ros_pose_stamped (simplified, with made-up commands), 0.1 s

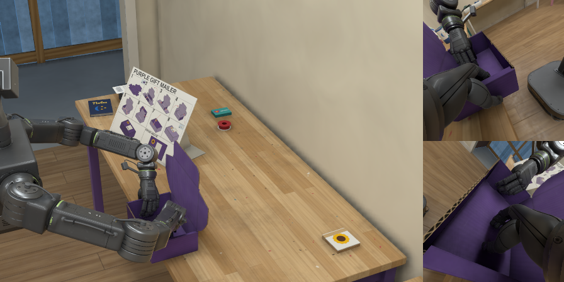R 503 -59 795, 6 -1 -100, 12 99 0, 39, tips 13 13 104, 18 65 105, 4 65 105, -10 66 102, -23 68 92. L 470 109 810, -30 2 -95, -3 100 2, 16, tips 13 -24 105, 18 -53 106, 4 -53 106, -11 -53 102, -23 -52 92. Base. Camera -15 -1616 2118, 35 79 -50, 92 -40 0
right_pose: {position: {x: 0.5033, y: -0.0588, z: 0.7953}, orientation: {x: 0.061, y: 0.998, z: -0.002, w: 0.028}}
right_gripper: {position: 0.0395}
right_thumb: {thumb_x: 0.0127, thumb_y: 0.0128, thumb_z: 0.1044}
right_index: {index_x: 0.0182, index_y: 0.0645, index_z: 0.1053}
right_middle: {middle_x: 0.0038, middle_y: 0.0653, middle_z: 0.1050}
right_ring: {ring_x: -0.0102, ring_y: 0.0656, ring_z: 0.1018}
right_little: {little_x: -0.0231, little_y: 0.0682, little_z: 0.0918}
left_pose: {position: {x: 0.4701, y: 0.1094, z: 0.8099}, orientation: {x: 0.014, y: -0.988, z: -0.010, w: 0.153}}
left_gripper: {position: 0.0165}
left_thumb: {thumb_x: 0.0127, thumb_y: -0.0235, thumb_z: 0.1046}
left_index: {index_x: 0.0177, index_y: -0.0525, index_z: 0.1056}
left_middle: {middle_x: 0.0035, middle_y: -0.0527, middle_z: 0.1059}
left_ring: {ring_x: -0.0107, ring_y: -0.0528, ring_z: 0.1025}
left_little: {little_x: -0.0234, little_y: -0.0523, little_z: 0.0920}
base: {forward: 0.0000, left: 0.0000, turn_left: 0.000}

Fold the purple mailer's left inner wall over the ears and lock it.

right_pose: {position: {x: 0.4992, y: -0.0602, z: 0.7776}, orientation: {x: 0.056, y: 0.998, z: -0.020, w: 0.023}}
right_gripper: {position: 0.0459}
right_thumb: {thumb_x: 0.0128, thumb_y: 0.0125, thumb_z: 0.1044}
right_index: {index_x: 0.0223, index_y: 0.0783, index_z: 0.1062}
right_middle: {middle_x: 0.0032, middle_y: 0.0657, middle_z: 0.1054}
right_ring: {ring_x: -0.0102, ring_y: 0.0656, ring_z: 0.1019}
right_little: {little_x: -0.0230, little_y: 0.0683, little_z: 0.0918}
left_pose: {position: {x: 0.4704, y: 0.1100, z: 0.8084}, orientation: {x: 0.012, y: -0.988, z: 0.003, w: 0.155}}
left_gripper: {position: 0.0159}
left_thumb: {thumb_x: 0.0123, thumb_y: -0.0221, thumb_z: 0.1047}
left_index: {index_x: 0.0177, index_y: -0.0465, index_z: 0.1056}
left_middle: {middle_x: 0.0035, middle_y: -0.0533, middle_z: 0.1046}
left_ring: {ring_x: -0.0106, ring_y: -0.0530, ring_z: 0.1022}
left_little: {little_x: -0.0234, little_y: -0.0463, little_z: 0.0920}
base: {forward: 0.0002, left: 0.0000, turn_left: 0.000}
